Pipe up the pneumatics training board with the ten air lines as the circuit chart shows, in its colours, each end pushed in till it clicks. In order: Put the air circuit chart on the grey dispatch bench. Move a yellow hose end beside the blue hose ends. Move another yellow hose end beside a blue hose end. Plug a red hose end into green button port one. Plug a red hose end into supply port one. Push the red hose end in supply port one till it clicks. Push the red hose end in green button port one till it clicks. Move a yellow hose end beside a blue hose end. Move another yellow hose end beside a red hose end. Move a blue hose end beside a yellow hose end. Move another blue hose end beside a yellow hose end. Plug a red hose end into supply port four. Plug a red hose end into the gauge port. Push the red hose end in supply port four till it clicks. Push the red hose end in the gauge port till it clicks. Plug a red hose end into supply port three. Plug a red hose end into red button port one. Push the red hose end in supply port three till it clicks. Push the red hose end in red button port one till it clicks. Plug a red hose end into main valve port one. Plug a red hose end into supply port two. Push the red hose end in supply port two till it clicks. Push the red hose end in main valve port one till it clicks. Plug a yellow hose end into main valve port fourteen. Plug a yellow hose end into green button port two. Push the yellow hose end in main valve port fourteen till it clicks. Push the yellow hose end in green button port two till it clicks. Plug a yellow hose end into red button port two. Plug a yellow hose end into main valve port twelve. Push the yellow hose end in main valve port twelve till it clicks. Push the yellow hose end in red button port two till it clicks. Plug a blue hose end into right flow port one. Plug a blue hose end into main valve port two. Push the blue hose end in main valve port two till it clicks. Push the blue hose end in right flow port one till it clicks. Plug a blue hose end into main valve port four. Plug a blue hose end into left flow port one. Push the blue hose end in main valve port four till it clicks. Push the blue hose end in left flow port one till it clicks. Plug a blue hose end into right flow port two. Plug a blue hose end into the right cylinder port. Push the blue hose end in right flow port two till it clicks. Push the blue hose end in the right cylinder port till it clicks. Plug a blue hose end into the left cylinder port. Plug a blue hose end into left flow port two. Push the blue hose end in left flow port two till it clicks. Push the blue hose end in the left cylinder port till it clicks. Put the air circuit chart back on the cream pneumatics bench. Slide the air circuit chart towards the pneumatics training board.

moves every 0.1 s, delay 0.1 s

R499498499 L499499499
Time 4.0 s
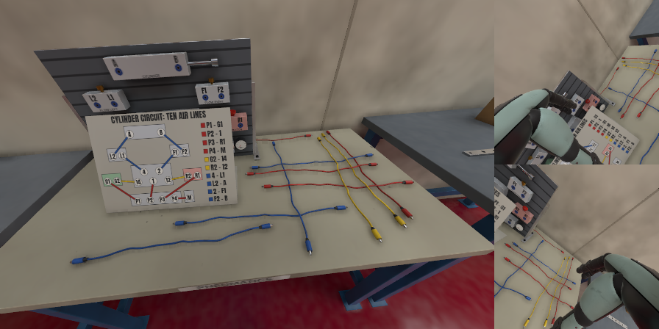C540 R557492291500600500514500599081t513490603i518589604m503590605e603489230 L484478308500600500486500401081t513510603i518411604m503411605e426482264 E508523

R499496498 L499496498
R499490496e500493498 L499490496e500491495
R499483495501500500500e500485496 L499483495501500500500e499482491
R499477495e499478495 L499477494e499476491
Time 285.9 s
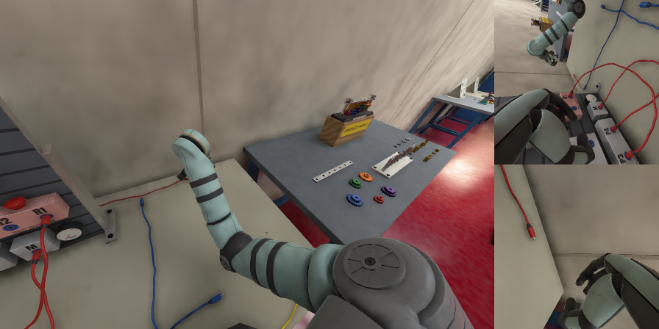C539 R478600370548582530447500585013t514522590i515557591m506537562e508608295 L380574248458582539432500427013t514478590i514442592m506463562e391565149 E462531

hold
hold
R496504503e503499506
R489508506e507498512
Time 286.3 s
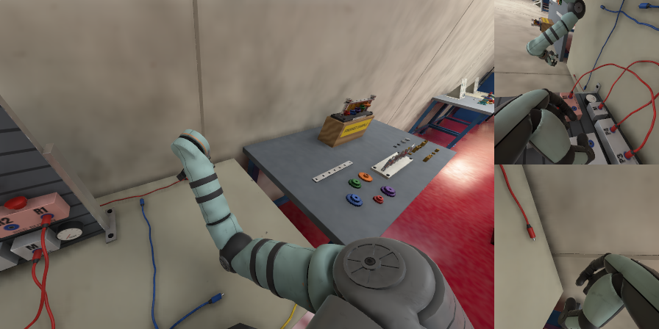C539 R478599371548582530447500585013t514522590i515557591m506537562e508608297 L380575248458582539432500427013t514478590i514442592m506463562e391566150 E462531

R480514509500499500500e510495519
R472520512e511490524
R467526514500498501500e508485526
R465530514e500482520
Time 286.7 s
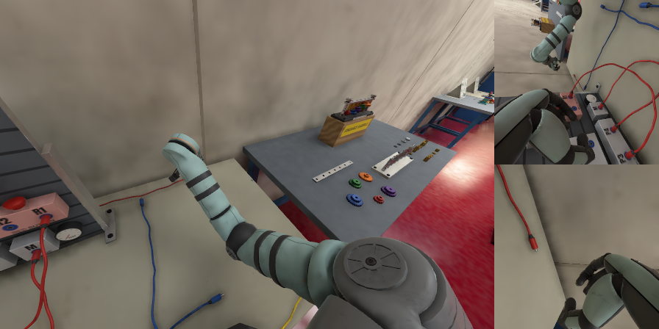C539 R467607375549582531447500585013t514522590i515557591m506537562e512603306 L380574248458582539432500427013t514478590i514442592m506463562e391566150 E462531

R469531513
R475529511500498501500
R483523507
R490515504
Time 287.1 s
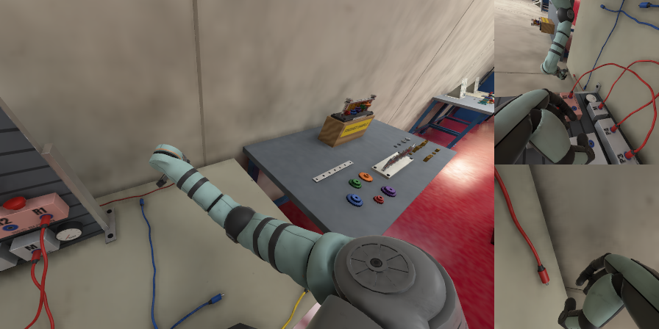C539 R455619380549581531446501584013t514522590i515557591m506537562e509598309 L380575248458582539432500427013t514478590i514442592m506463562e392566150 E462531

R496506501
R500500500
hold
hold
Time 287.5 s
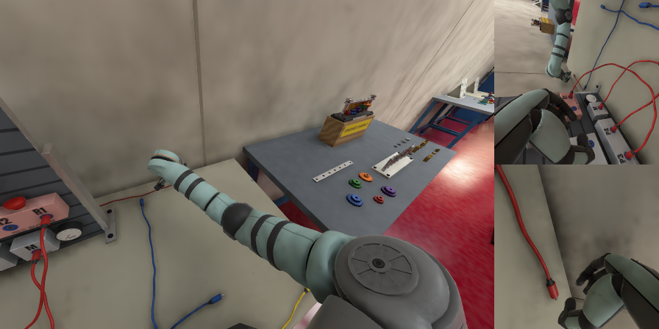C539 R452624381548582532445500583013t514522590i515557591m506537562e507596310 L380574248458582539432500427013t514478590i514442592m506463562e392566150 E462531

R501503499
R501507500500501501500
R502511500
R502514499500501500500
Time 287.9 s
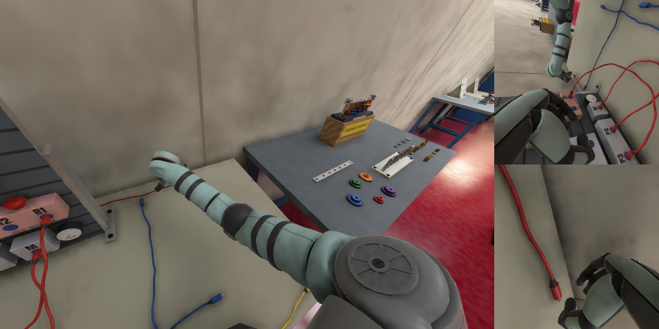C539 R452626381548582531445500584013t514522590i515557591m506537562e508596309 L380575248458582539432500427013t514478590i514442592m506463562e392566150 E462531

R501513499
R501510500
R502507500
R502504499
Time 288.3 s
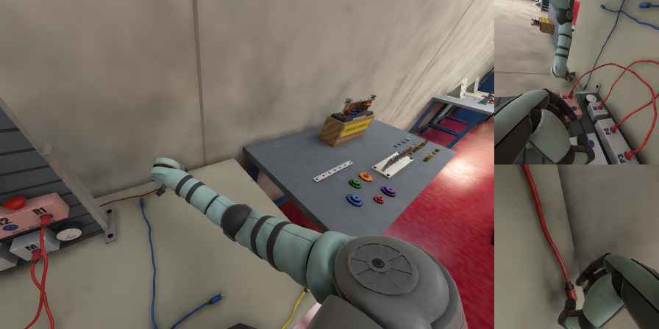C539 R452632381548582531446500584013t514522590i515557591m506537562e507596309 L380574248458582539432500427013t514478590i514442592m506463562e392566150 E462531

hold
hold
hold
R501499500i500500501e501495506
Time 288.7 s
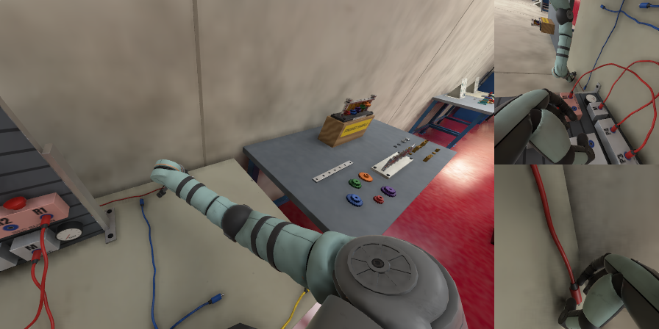C539 R452633381548582531446500584012t514522590i515557591m506537562e507597309 L380575248458582539432500427013t514478590i514442592m506463562e392566150 E462531

Rt500499501e506491513
Ri499500501e508488517
Re508486517
Re506484516
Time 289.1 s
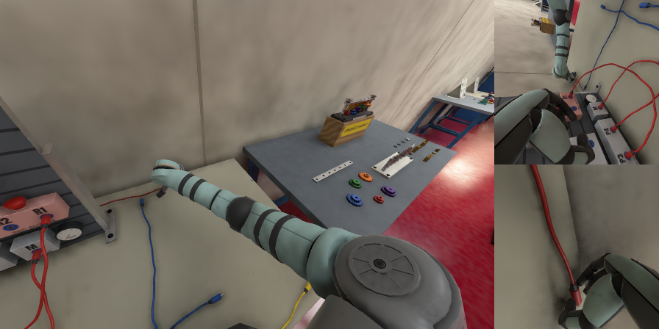C539 R452633381548582531446500584013t514522591i514557592m506537562e511592316 L380574248458582539432500427013t514478590i514442592m506463562e392566150 E462531

Re505482515
Re503480515
Re501478513
Rt501500500e499477511
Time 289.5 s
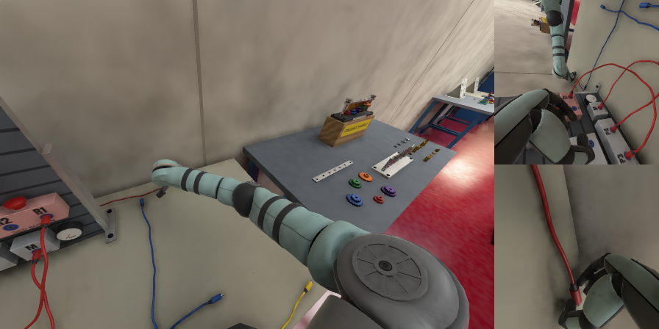C539 R452633381548582532446500584013t514522591i514557592m506537562e513584322 L380575248458582539432500427013t514478590i514442592m506463562e391566150 E462531

R501500500e497476510
Re496480507
hold
R502499500
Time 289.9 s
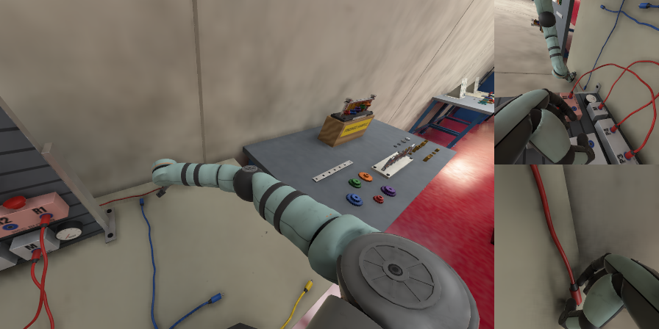C539 R452633381548582531446500584012t514522590i514557591m506537562e512576326 L380574248458582539432500427013t514478590i514442592m506463562e391566150 E462531

hold
Ri500501501
R501500499i500500501
R501499499t501505500i501495500
R501498499t500505500
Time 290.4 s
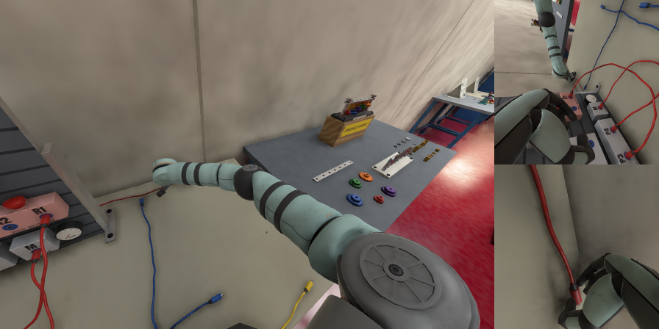C539 R453633381548582531446500584012t514522590i514557592m506537562e513576326 L380574248458582539432500427013t514478590i514442592m506463562e392566150 E462531

hold
R501498499i500495500
Ri500495500
Rt500501500i500495500
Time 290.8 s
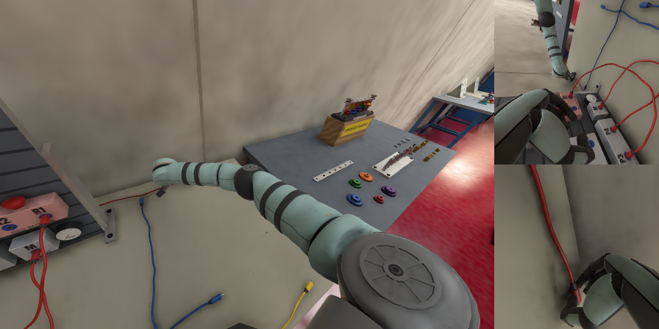C539 R453633381548582531446500584004t514527590i515550592m506537562e513576326 L380574248458582539432500427013t514478590i514442592m506463562e392566149 E462531

Rt500498500i500499500
Rt501502498i501498498m500500499
Rt501505497i501495497m500500497
Rt501507497i501494497
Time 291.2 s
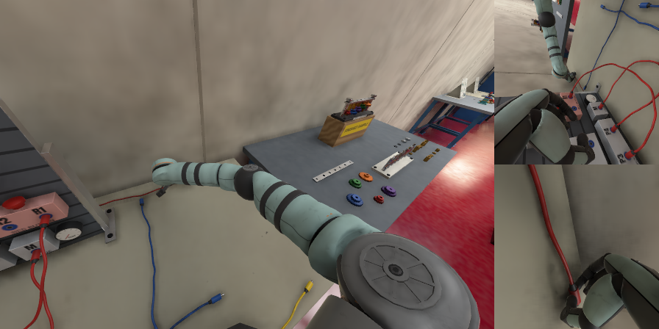C539 R453633381548582531446500584003t515527590i516548591m506537561e513576325 L380574248458582539432500427013t514478590i514442592m506463562e392566149 E462531

R502496500m500500497
R502492500t500504499i500496499m500500497
R506488502t500503499i500497499
R513484505m500500497
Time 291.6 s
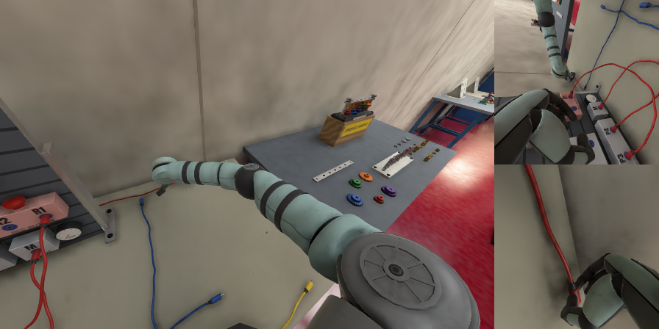C539 R453630382548582531446500584003t515527590i515548592m506537557e515575327 L380574248458582539432500427013t514478590i514442592m506463562e392566149 E462531

R521483510
R529483514e525489513
R533483517500501500500m500501499e528488513
R536483518e529490512
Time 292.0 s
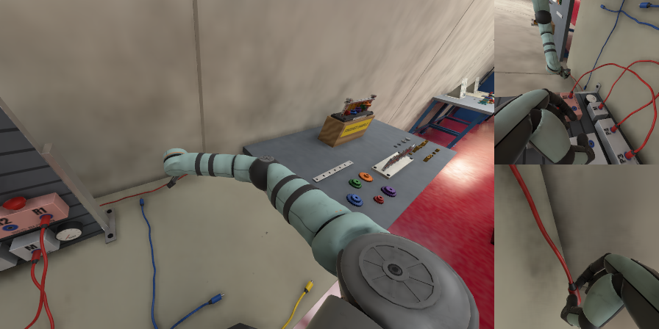C539 R464623388548582531446499584003t515527590i515548592m506537555e526571333 L380575248458582539432500427013t514478590i514442592m506463562e392566150 E462531

R537484518t500503499e529491511
R537484518
R536484518500501500500
R536483518
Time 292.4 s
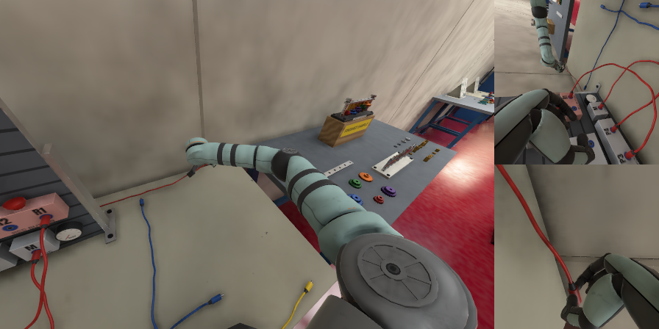C539 R480617396548582531447499585004t515527590i515548592m506538555e540566337 L380574248458582539432500427013t514478590i514442592m506463562e391566149 E462531

R537483518499501500500
R537483517499502500500
R537483517i501497498
R536483517500501500500
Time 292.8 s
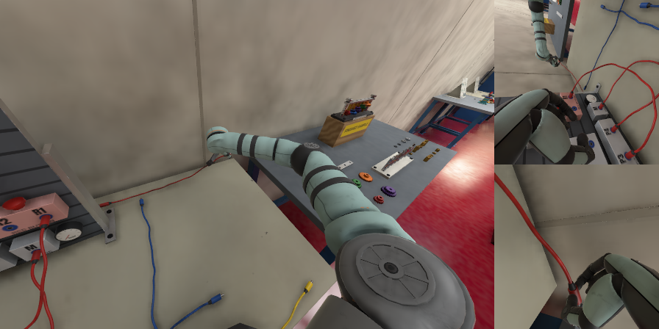C539 R494611403549582529448500586004t515527590i515548592m506538555e550563338 L380574248458582539432500427013t514478590i514442592m506463562e391566149 E462531

R535483514e521487500
R532484509500502500500
R524486497500502500500
R516488484
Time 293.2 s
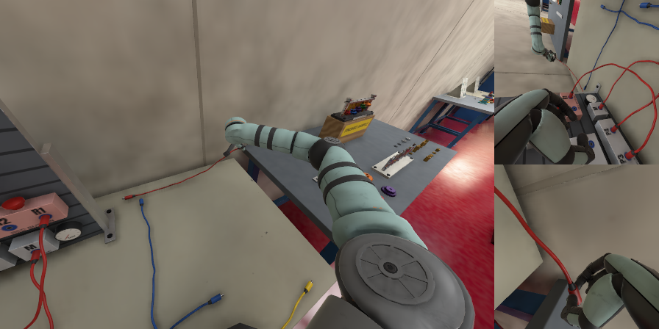C539 R509603407549582529450500587004t515527590i516548591m506538555e563556337 L380574248458582539432500427013t514478590i514442592m506463562e391566149 E462531

R509491471500502500500
R503492462t500504499i500496498m500500499
R500493457500502500500
R499493456499503500500t501506498i501495497
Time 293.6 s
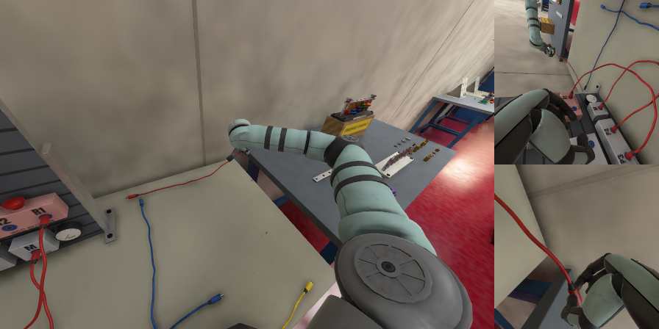C539 R511600392550582528452499588003t514527590i515548591m506538554e571553335 L380574248458582539432500427013t514478590i514442592m506463562e391566150 E462531

R499494459i501494497m500500499
R499494462499502499500t501507497i501493497
R499495470500502499500
R499496479t501508497i502492496
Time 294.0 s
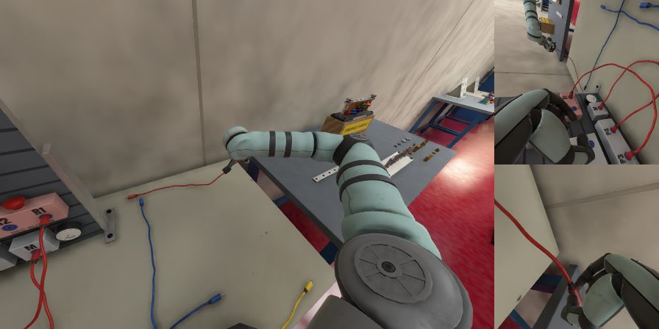C539 R511598377551582527454500589003t515527590i515548592m506538553e573551334 L380574248458582539432500427013t514478590i514442592m506463562e391566150 E462531

R500497488
Rt501507497i501493496
Rt501504499i500496498
Rt500503499
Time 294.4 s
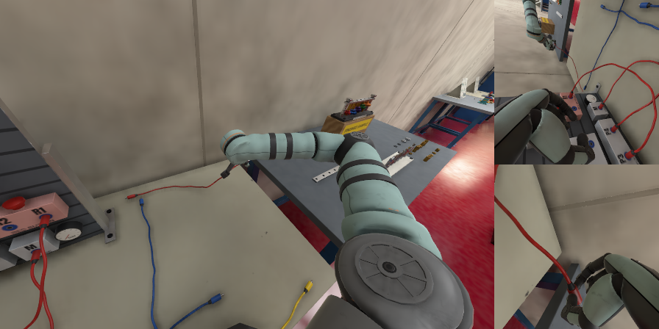C539 R510598373551582526454500589003t515527590i515548592m506538553e573551334 L380574248458582539432500427013t514478590i514442592m506463562e391566150 E462531

Rm500500501
hold
hold
R500499499
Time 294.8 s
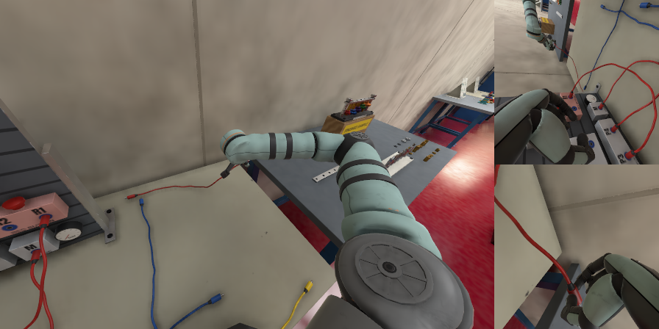C539 R510598373551582526455500589003t515527591i516548592m506538554e573551334 L380574248458582539432500427013t514478590i514442592m506463562e391566150 E462531

hold
hold
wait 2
B499500495
B497500484
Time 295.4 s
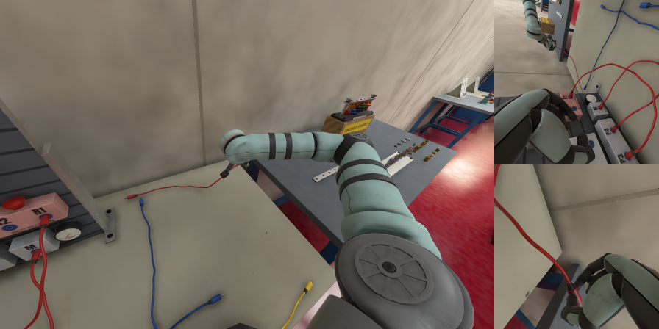C539 R510598373551582526455500589003t515527591i516548592m506538554e573551334 L380574248458582539432500427013t514478590i514442592m506463562e391566150 E462531

B494501471
R502498499500500501500 B491502458
B489503447
B487503438
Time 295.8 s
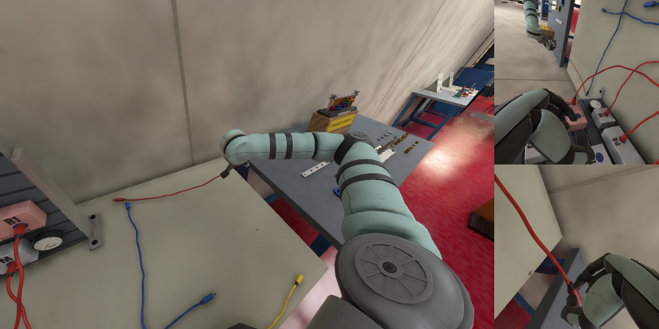C539 R510598373551582526455500589003t515527591i516548592m506538554e576550332 L380574247458582539432500427013t514478590i514442592m506463562e390566151 E462531

B486503431
B486504428
B485504427
B485504429
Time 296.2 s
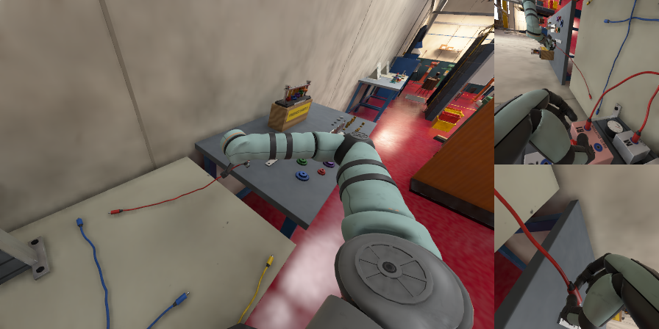C539 R510598373551582526455500589003t515527591i516548592m506538554e573551334 L380574248458582539432500427013t514478590i514442592m506463562e391566149 E462531

B487503434
B489503443
B490502453
B492502465
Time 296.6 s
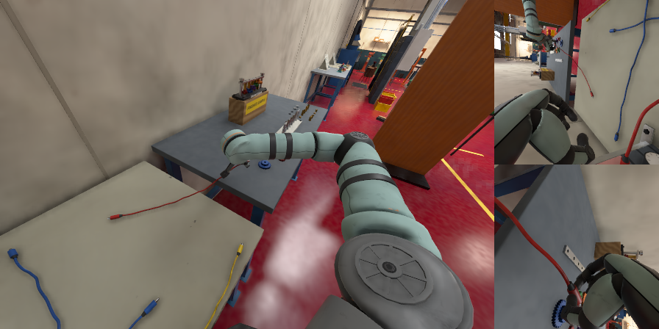C539 R510598373551582526455500589003t515527591i516548592m506538554e574551333 L379574248458582539432500427013t514478590i514442592m506463562e390566151 E462531

B496501478
hold
hold
hold
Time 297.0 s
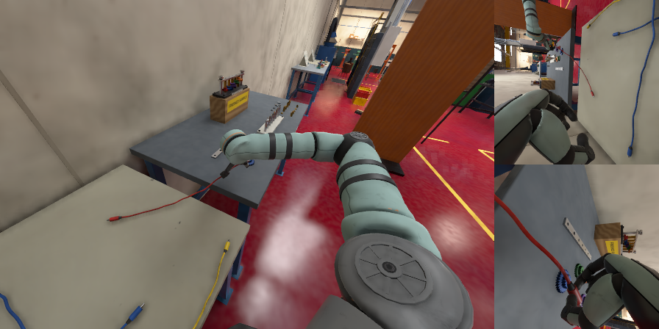C539 R510598373551582526454500589003t515527591i516548592m506538554e572551335 L379574248458582539432500427013t514478590i514442592m506463562e391566150 E462531

hold
hold
hold
hold
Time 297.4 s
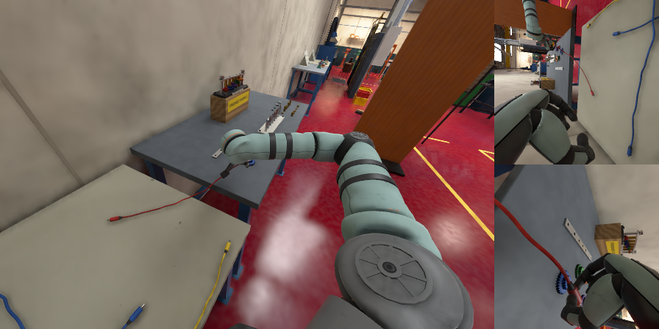C539 R510598373551582526455500589003t515527591i516548592m506538554e573551334 L380574248458582539432500427013t514478590i514442592m506463562e391566150 E462531

Le499503503
Le498516509
Le497527515
Le497528519
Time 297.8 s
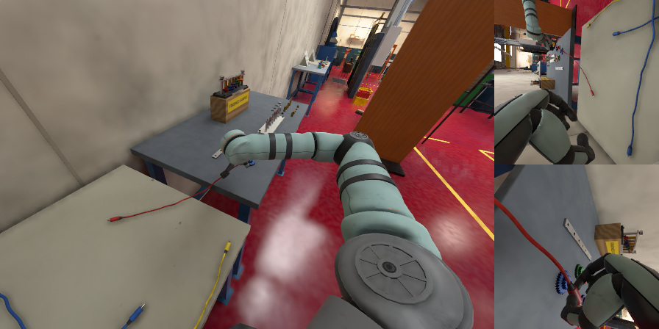C539 R510598373551582526455500589003t515527591i516548592m506538554e573551334 L380575248458582539432500427013t514478590i514442592m506463562e391572153 E462531

L505497498500498500500e499518512
L512493495500495500500e501503500
L521491493500490500500e502492492
L528489493500485500500e501484490
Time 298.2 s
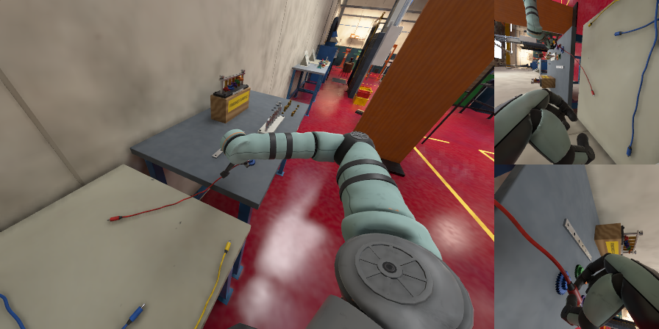C539 R510598373551582526455500589003t515527591i516548592m506538554e573550334 L382573247457582538434500425013t514478590i514442592m506463562e391576155 E462531

L529493502500483500500
L526501515500482500500
L519511530500483500500e483459523
Rt501504498i500497498m500500501 L511518540500485499500e478476543
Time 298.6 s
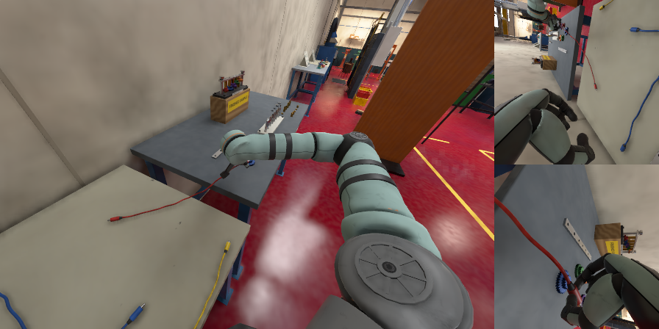C539 R510598373551582526455500589003t515527591i516548592m506538554e572551335 L393572248448582525456499410013t514478590i514442592m506463562e389566154 E462531

L508521545501486499500e478504561
L508521548501486500500e482523572
L509521549501486500500e491528576
L510522549501486500500e500529572
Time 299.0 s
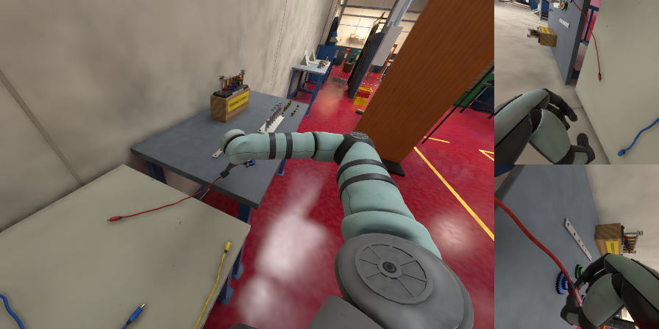C539 R510598373551582526455500589003t515527590i515548592m506538555e573551334 L397581267444582512478499402013t514478590i514442592m506463562e380563178 E462531

L510521549501486501500e509526568
L510521548500486501500e515523564
L510523548500486501500
L508524548500486501500
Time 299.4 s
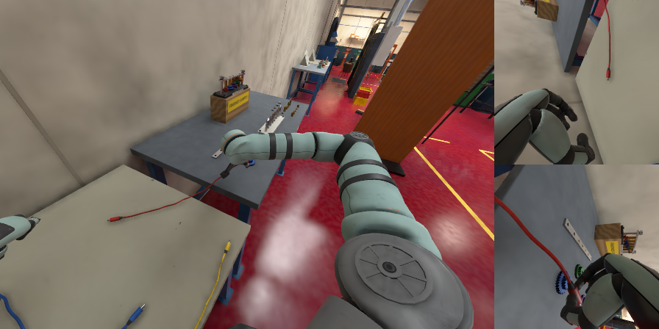C539 R510598373551582526455500589003t515527590i515548592m506538555e573551334 L400591288443582499500500400013t514478590i514442592m506463562e383574207 E462531

L508525546501487501500
L508528543501489501500
L507532540501491501500
L506535536500492500500
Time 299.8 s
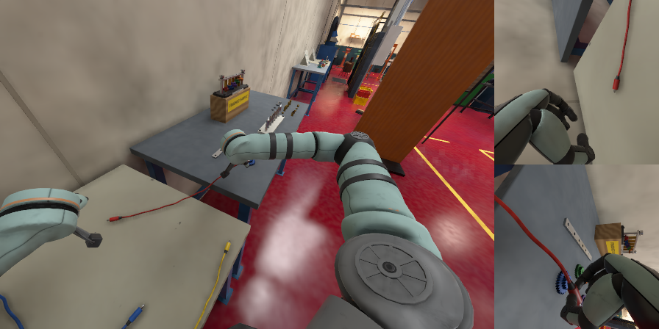C539 R510598373551582526455500589003t515527590i515548592m506538555e573550334 L404604310444582487523500403013t514478590i514442592m506463562e397582232 E462531

L506536533500494500500
L505534529501495500500
L504526522501496500500
L503517514501498501500
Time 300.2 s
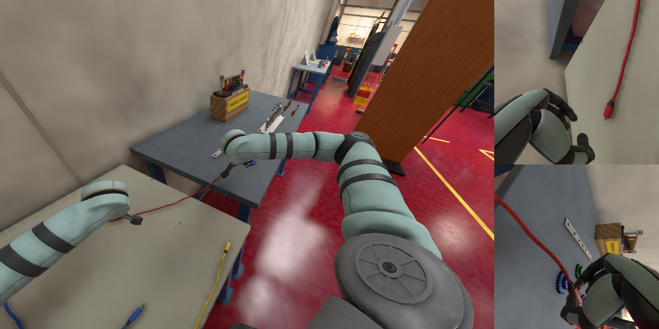C539 R510598373551582526455500589003t515527590i515548592m506538555e573550334 L406620324446582480533499406013t514478590i514442592m506463562e408584243 E462531

L502509506
L501503501
hold
hold
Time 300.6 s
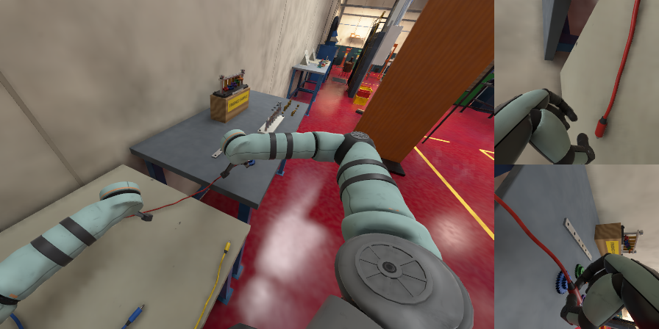C539 R510598373551582526455500589003t515527590i515548592m506538555e573550334 L406623327446582480534500406013t514478590i514442592m506463562e410584244 E462531

L499502498500499499500
L499507497
L498512497500499500500e502501501
L498515497500499500500
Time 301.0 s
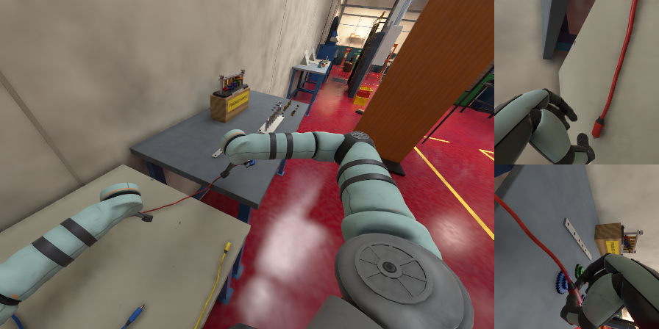C539 R510598373551582526455500589003t515527590i515548592m506538555e573550334 L406625327446582480535500406013t514478590i514442592m506463562e411585244 E462531

L499513497
L499510497
L499507498
L500504499
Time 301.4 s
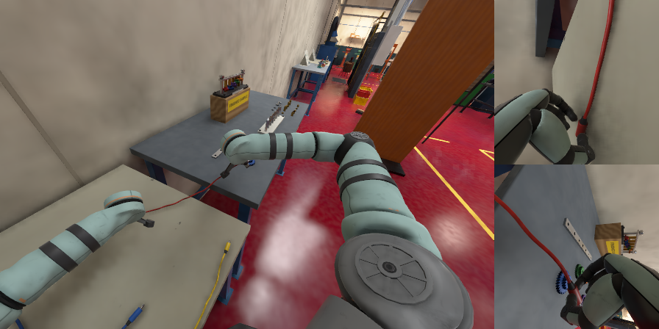C539 R510598373551582526455500589003t515527590i515548592m506538555e573550334 L405632327447582479536500407013t514478590i514442592m506463562e412587244 E462531

hold
hold
hold
Lt501495500i501505500
L500499498
